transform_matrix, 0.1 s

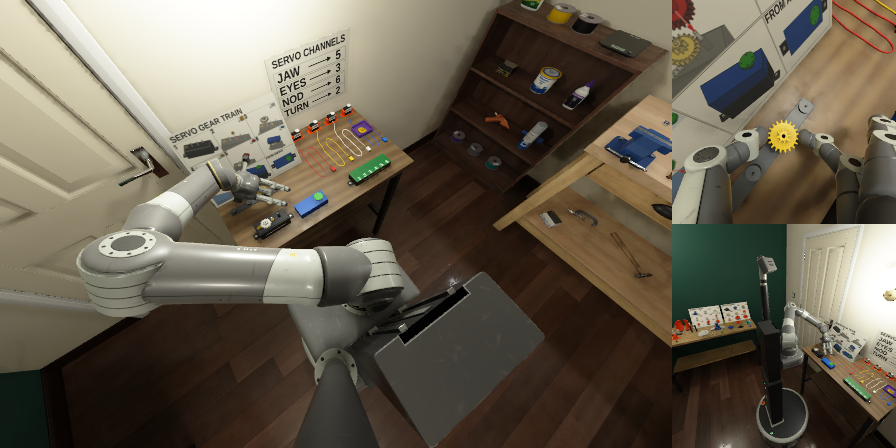R 624 89 46, 29 -39 -88, -77 -64 3, 38, tips 0 -33 176, 30 113 167, 0 29 177, -30 117 163. Base. Camera -7 123 821, 38 -24 -89, -54 -84 0
matrix: 0.572 -0.769 0.286 0.624 -0.665 -0.639 -0.388 0.089 0.481 0.032 -0.876 0.046; gripper: 0.038; thumb: 0.000 -0.033 0.176; index: 0.030 0.113 0.167; middle: 0.000 0.029 0.177; ring: -0.030 0.117 0.163
base: 0.000 0.000 0.000

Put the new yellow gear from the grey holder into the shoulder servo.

matrix: 0.572 -0.769 0.286 0.624 -0.664 -0.639 -0.388 0.090 0.481 0.033 -0.876 0.048; gripper: 0.024; thumb: 0.000 -0.025 0.174; index: 0.030 0.107 0.171; middle: 0.000 0.018 0.174; ring: -0.030 0.109 0.168
